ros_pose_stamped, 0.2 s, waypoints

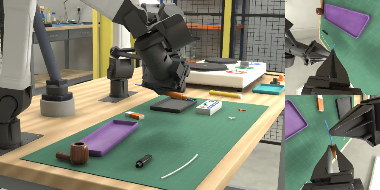R 345 -58 112, 12 73 -67, 12 66 74, 15. L 299 -42 123, 28 -75 -59, -1 62 -79, 2. Camera 713 -1070 322, -37 91 -21, 92 38 1
right_pose: {position: {x: 0.3447, y: -0.0582, z: 0.1117}, orientation: {x: 0.079, y: 0.911, z: 0.404, w: 0.032}}
right_gripper: {position: 0.0150}
left_pose: {position: {x: 0.2988, y: -0.0423, z: 0.1235}, orientation: {x: -0.066, y: 0.890, z: -0.432, w: 0.127}}
left_gripper: {position: 0.0015}

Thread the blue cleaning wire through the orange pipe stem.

right_pose: {position: {x: 0.3447, y: -0.0582, z: 0.1117}, orientation: {x: 0.080, y: 0.911, z: 0.403, w: 0.032}}
right_gripper: {position: 0.0128}
left_pose: {position: {x: 0.3073, y: -0.0423, z: 0.1231}, orientation: {x: -0.069, y: 0.891, z: -0.432, w: 0.119}}
left_gripper: {position: 0.0000}
